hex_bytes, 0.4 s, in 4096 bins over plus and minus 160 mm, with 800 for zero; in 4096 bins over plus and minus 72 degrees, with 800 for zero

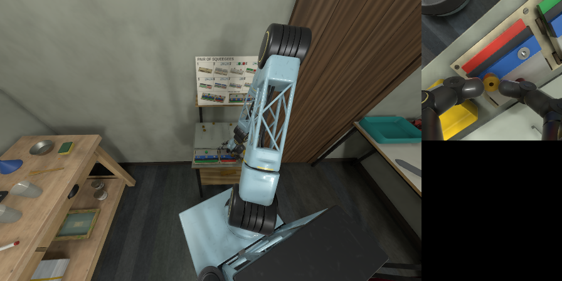R 163 887 575, -9 99 7, -77 -11 63, 17, tips 0 -22 158, 30 113 166, 0 19 160, -30 112 167. Camera 937, 0 78 63, 100 0 0

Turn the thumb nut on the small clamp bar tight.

7F880180B7FB77DC9EFC18008107F88007EE80F8007E27EF80078684B
